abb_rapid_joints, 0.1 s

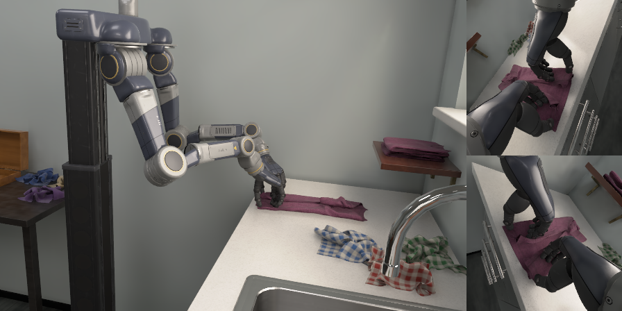R joints 25 34 -77 80 16 -55 29, 507 -3 928, 0 0 -100, 90 43 0, 35, tips 15 22 124, 21 71 125, 3 72 125, -13 72 122, -27 74 109. L joints 11 17 -19 80 30 -67 -42, 511 97 928, 0 0 -100, -70 72 0, 35, tips 15 -22 124, 20 -72 125, 4 -72 125, -13 -72 122, -28 -74 109. Torso joints 756. Base. Camera 460 -1343 1442, -5 97 -25, 100 7 5
T_ROB_R: MoveAbsJ [25.5,33.9,-77.4,80.3,16.2,-55.3,28.5], vmax, fine, tool0;
T_ROB_R: g_MoveTo 34.9;
T_ROB_R: Set_thumb [14.9,21.6,124.4];
T_ROB_R: Set_index [20.9,71.4,125.5];
T_ROB_R: Set_middle [3.4,71.6,125.1];
T_ROB_R: Set_ring [-12.7,72.3,121.7];
T_ROB_R: Set_little [-27.4,74.3,109.0];
T_ROB_L: MoveAbsJ [11.2,17.1,-18.8,79.7,29.7,-67.2,-42.1], vmax, fine, tool0;
T_ROB_L: g_MoveTo 35.0;
T_ROB_L: Set_thumb [14.9,-22.0,124.4];
T_ROB_L: Set_index [20.5,-72.0,125.3];
T_ROB_L: Set_middle [3.9,-72.0,124.9];
T_ROB_L: Set_ring [-12.6,-72.3,121.7];
T_ROB_L: Set_little [-27.6,-74.2,109.0];
Set_torso [755.8];
Set_base [0.0,0.0,0.0];

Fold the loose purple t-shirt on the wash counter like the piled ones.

T_ROB_R: MoveAbsJ [25.4,33.9,-77.4,79.9,16.4,-55.1,28.4], vmax, fine, tool0;
T_ROB_R: g_MoveTo 33.8;
T_ROB_R: Set_thumb [15.0,24.1,124.4];
T_ROB_R: Set_index [20.8,70.7,125.1];
T_ROB_R: Set_middle [3.6,70.3,124.9];
T_ROB_R: Set_ring [-12.7,69.8,121.7];
T_ROB_R: Set_little [-27.4,71.9,109.0];
T_ROB_L: MoveAbsJ [11.1,17.2,-18.8,79.1,29.7,-66.8,-42.3], vmax, fine, tool0;
T_ROB_L: g_MoveTo 33.9;
T_ROB_L: Set_thumb [15.0,-24.2,124.4];
T_ROB_L: Set_index [21.3,-70.5,125.1];
T_ROB_L: Set_middle [4.0,-69.9,125.5];
T_ROB_L: Set_ring [-12.5,-69.8,121.7];
T_ROB_L: Set_little [-27.5,-71.8,109.0];
